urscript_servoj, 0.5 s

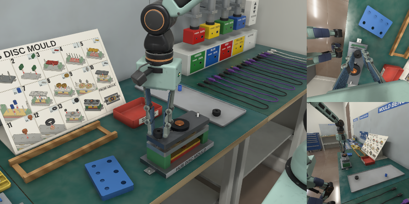R joints 7 10 23 120 -5 51 -92, 402 93 128, 0 0 -100, 93 36 0, 27. Torso joints 281. Base. Camera -21 633 561, 56 -69 -46, -77 -63 0
servoj([0.1221, 0.1769, 0.3999, 2.0994, -0.0888, 0.8824, -1.6056])
rq_move(206)
set_torso([0.281])
set_base([0.000, 0.000, 0.0000])

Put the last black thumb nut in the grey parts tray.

servoj([0.2109, 0.1774, 0.4942, 2.0976, -0.0992, 0.8905, -2.3878])
rq_move(222)
set_base([0.000, 0.000, 0.0001])
